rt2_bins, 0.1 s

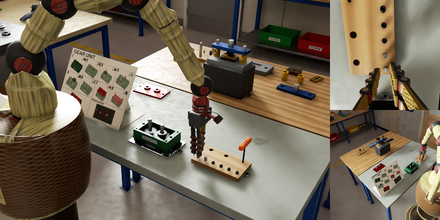R 492 -387 64, 0 -1 -100, -100 -8 0, 22. Base. Camera -575 -1124 981, 66 56 -50, 65 -76 0

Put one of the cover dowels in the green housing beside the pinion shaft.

0 128 128 127 128 128 128 212 128 128 128
